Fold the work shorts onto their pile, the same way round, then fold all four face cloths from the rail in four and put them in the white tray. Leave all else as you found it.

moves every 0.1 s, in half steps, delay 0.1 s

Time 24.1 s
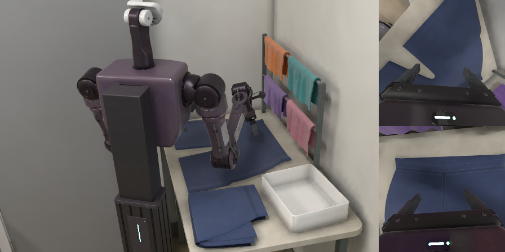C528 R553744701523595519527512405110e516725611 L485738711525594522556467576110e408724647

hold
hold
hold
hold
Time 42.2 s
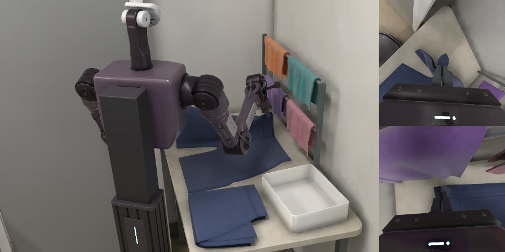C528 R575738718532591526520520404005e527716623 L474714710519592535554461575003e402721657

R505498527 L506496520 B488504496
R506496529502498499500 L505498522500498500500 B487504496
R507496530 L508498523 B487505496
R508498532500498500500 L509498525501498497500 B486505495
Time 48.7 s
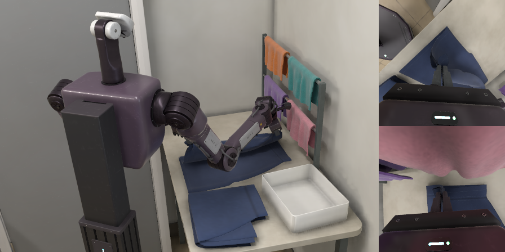C528 R581746686532587538523532408005e512714592 L484731649517596522555472579003e395720630

R501512484502500499500 L504528469496500505500
R501512484504500498500 L502528470497500504500
R501512484 L500526470497500504500
R499512485 L501524472497500504500
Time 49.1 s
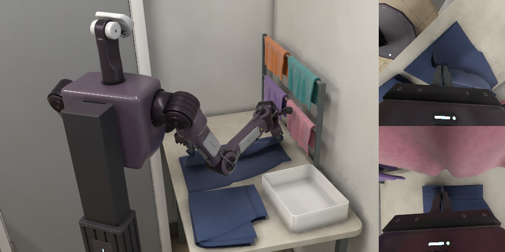C528 R581750682532586539523533408005e510716589 L485737642513597520556476579003e395721628

R500510487 L502522474496500502500
R501510488503500501500 L501522477496500502500
R501508488 L500520479497500504500
R499508489502500499500 L500518479
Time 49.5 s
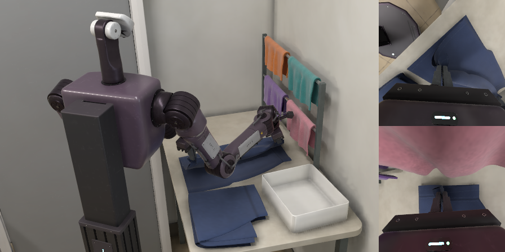C528 R582753679531586540523534409005e509717587 L486743637511598518556479580003e395721626

R499506489 L501516481498500501500
L499510489
hold
hold
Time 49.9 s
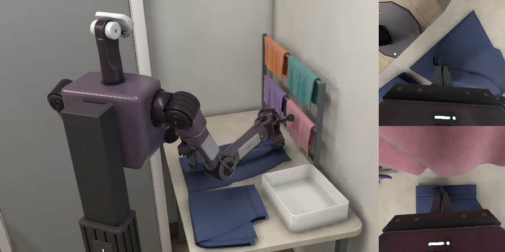C528 R582754678532586541523535409005e509718586 L486746634510598517556480580003e395722625

hold
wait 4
R498500496 L497502495
R497502495503498501500 L499508489
R499504494e504500495 L499512485
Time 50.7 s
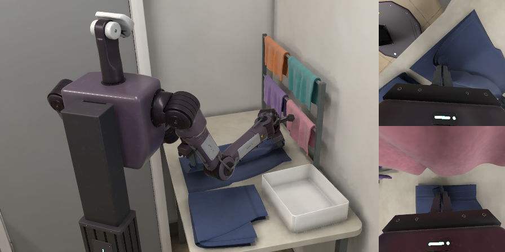C528 R582755678531586541523535409005e509718586 L486747634510598517556480580003e395722625

R499504494503500501500 L498514483
R500506491503500501500 L498516483
R497506490504498500500 L498518483
R497506490504498500500 L498520483498500501500
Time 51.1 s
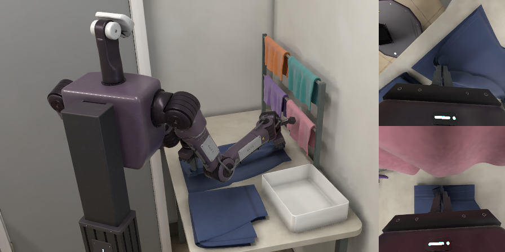C528 R582756676530585543524537410005e508719584 L487751630510598517556480580003e394722624

R500506491504500503500 L500520482
R500506491504500503500 L500520482496500502500
R500506491504500500500 L498522483
R498506492 L500520487497500504500
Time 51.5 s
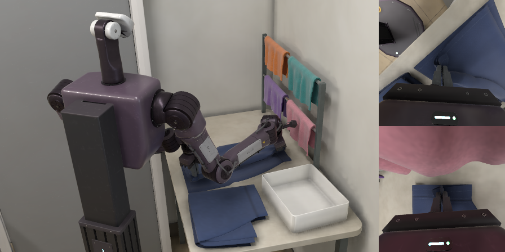C528 R583758674529584546523540411005e507719583 L487756627508598515556483581003e394722622

R498504492503500501500 L499518489497500504500
R499502494 L498514492496500502500
R497502495503498501500 L496510493
hold
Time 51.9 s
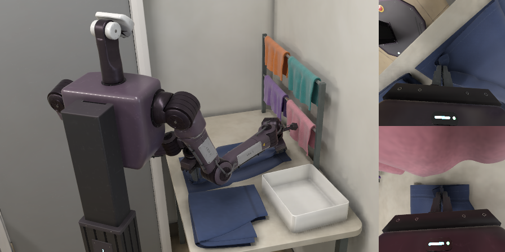C528 R583760673528583547524542412005e506720582 L487759625506599514557485581003e395723621

hold
R499498498 L497500499
hold
hold
hold
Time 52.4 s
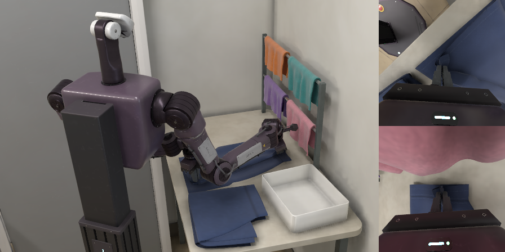C528 R583760673528583548524542412005e506720582 L487759625506599514557485581003e395723621

R498496501
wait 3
R497498499500500500540 L497498499500500500540
R497498499500500500540 L497498499500500500540
R497496499500500500540 L496500497500500500540
R497496499500500500540 L496500497500500500540
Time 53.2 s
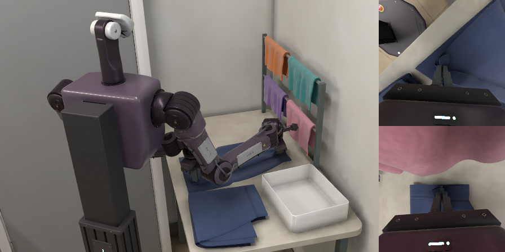C528 R583760673528584547524542412005e506720583 L487759625506599514557485581006e395723621

R497498499502500499540 L497498499500500500540
R497498499502500499540 L498498501500500500539
R497498499500500500529
hold
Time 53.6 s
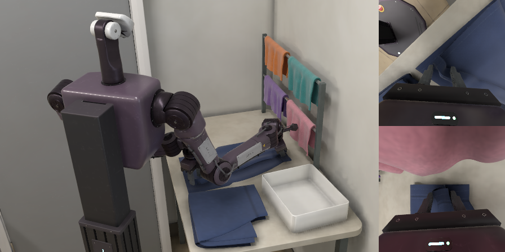C528 R583760673528583548524542413045e506720583 L487759625506599514557485581057e395723621

hold
hold
hold
hold
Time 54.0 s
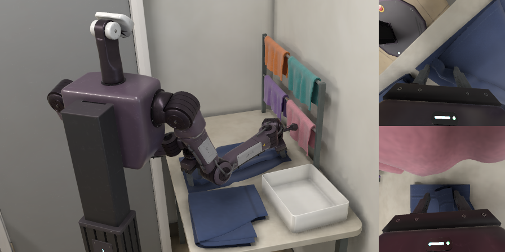C528 R583760673528583548524542413060e506720583 L487759625506599514557485581060e395723621

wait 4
R498498492497502499500 L499498494499502498500
R498498488495502498500 L499498489500502496500
R498498483495500498500 L499500489502500495500
R497498481493500499500 L499500489502500495500
R498498479493502499500 L500500487502500495500
